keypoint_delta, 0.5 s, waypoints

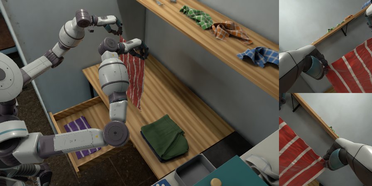R 38 807 1101, 53 84 13, 67 -51 55, 0, tips 18 53 153, 30 64 155, 7 64 156. L -122 803 1351, 46 86 21, -79 51 -35, 0, tips 22 -54 151, 31 -69 154, 5 -64 152. Base. Camera 2212, 2 71 70, 100 -2 0

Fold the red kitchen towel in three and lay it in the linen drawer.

R500500500500500500500500500t507531486i499478490m500487493 L500500500t503478490i498517493m501504498 B448503499
